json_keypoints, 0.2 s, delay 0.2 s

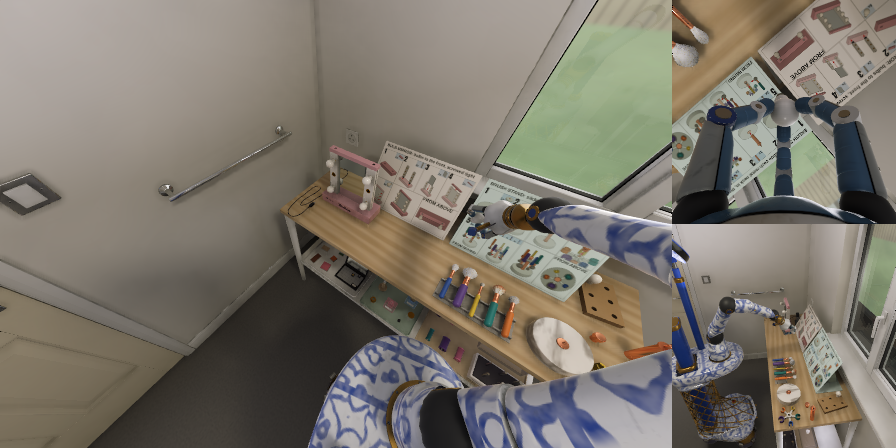R 610 -63 280, 62 17 -76, 74 20 65, 28, tips 0 -21 146, 20 12 146, -19 11 146. Base. Head 22 50. Camera 11 179 805, 60 24 -76, 38 -93 0
{"arm": {"points": [535.6, -83.6, 371.4, 592.6, -67.7, 264.3, 627.8, -58.3, 295.1], "thumb": [0.0, -21.0, 146.2], "index": [19.9, 11.5, 146.0], "middle": [-18.9, 10.5, 146.1]}, "base": [0.0, 0.0, 0.000], "head": [0.385, 0.871]}

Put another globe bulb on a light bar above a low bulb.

{"arm": {"points": [520.0, 13.4, 337.8, 602.7, 32.9, 251.5, 619.0, 47.0, 276.7], "thumb": [0.0, -10.8, 141.9], "index": [7.0, 4.4, 139.7], "middle": [-6.5, 2.0, 140.1]}, "base": [0.0, 0.1, 0.000]}
